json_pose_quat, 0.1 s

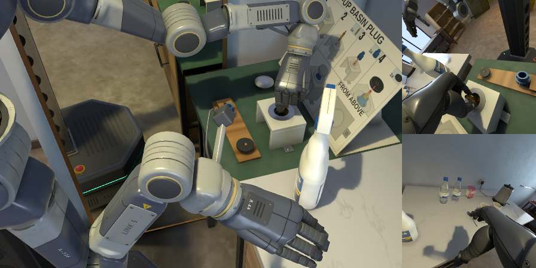R 473 -214 270, 29 23 -93, 86 -49 14, 96, tips 15 -12 123, 21 106 124, 4 106 125, -13 107 122, -28 104 102. L 568 233 96, 0 0 -100, 40 92 0, 3, tips 16 -34 124, 16 -59 125, 6 -45 63, -10 -43 56, -22 -42 51. Base. Camera 349 -560 866, 1 68 -73, 100 -5 -4
{"right": {"position": [0.473, -0.214, 0.270], "rotation": [0.026, -0.842, -0.506, -0.186], "gripper": 0.096, "thumb": [0.015, -0.012, 0.123], "index": [0.021, 0.106, 0.124], "middle": [0.004, 0.106, 0.125], "ring": [-0.013, 0.107, 0.122], "little": [-0.028, 0.104, 0.102]}, "left": {"position": [0.568, 0.233, 0.096], "rotation": [0.002, 0.204, 0.979, -0.002], "gripper": 0.003, "thumb": [0.016, -0.034, 0.124], "index": [0.016, -0.059, 0.125], "middle": [0.006, -0.045, 0.063], "ring": [-0.010, -0.043, 0.056], "little": [-0.022, -0.042, 0.051]}, "base": [0.000, 0.000, 0.000]}

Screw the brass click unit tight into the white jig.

{"right": {"position": [0.474, -0.214, 0.270], "rotation": [0.027, -0.842, -0.506, -0.186]}, "left": {"position": [0.570, 0.233, 0.098], "rotation": [0.001, 0.212, 0.977, -0.002], "gripper": 0.000, "thumb": [0.015, -0.044, 0.121], "index": [0.018, -0.048, 0.121], "middle": [0.006, -0.045, 0.062], "little": [-0.021, -0.042, 0.051]}}
